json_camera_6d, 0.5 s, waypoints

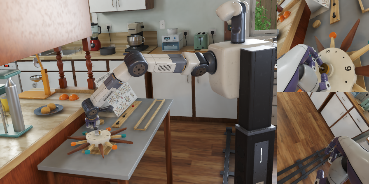R 671 -128 2146, 7 95 30, -28 -27 92, 27, tips 16 18 107, 16 76 107, 6 44 74, -10 41 66, -22 39 60. L -227 229 1675, 7 95 30, 15 29 -94, 12, tips 17 -28 106, 17 -65 108, 6 -44 64, -10 -43 57, -22 -41 52. Base. Camera 1593, -8 -95 -30
{"right": {"position": [0.671, -0.128, 2.146], "rotation": [-0.958, 0.151, -0.244, -0.278, -0.270, 0.922], "gripper": 0.027, "thumb": [0.016, 0.018, 0.107], "index": [0.016, 0.076, 0.107], "middle": [0.006, 0.044, 0.074], "ring": [-0.010, 0.041, 0.066], "little": [-0.022, 0.039, 0.060]}, "left": {"position": [-0.227, 0.229, 1.675], "rotation": [0.985, -0.115, 0.126, 0.154, 0.290, -0.944], "gripper": 0.012, "thumb": [0.017, -0.028, 0.106], "index": [0.017, -0.065, 0.108], "middle": [0.006, -0.044, 0.064], "ring": [-0.010, -0.043, 0.057], "little": [-0.022, -0.041, 0.052]}, "base": [0.000, 0.000, 0.000]}

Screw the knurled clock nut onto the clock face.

{"right": {"position": [0.672, -0.128, 2.146], "rotation": [-0.958, 0.151, -0.244, -0.278, -0.270, 0.922], "gripper": 0.026, "thumb": [0.016, 0.018, 0.107], "index": [0.016, 0.076, 0.107], "middle": [0.006, 0.044, 0.074], "ring": [-0.010, 0.041, 0.066], "little": [-0.021, 0.039, 0.060]}, "left": {"position": [-0.224, 0.228, 1.678], "rotation": [0.730, 0.151, -0.666, -0.678, 0.275, -0.681], "gripper": 0.000, "thumb": [0.017, -0.032, 0.105], "index": [0.018, -0.058, 0.105], "middle": [0.006, -0.045, 0.063], "ring": [-0.010, -0.043, 0.057], "little": [-0.022, -0.041, 0.052]}, "base": [0.000, 0.000, 0.001]}
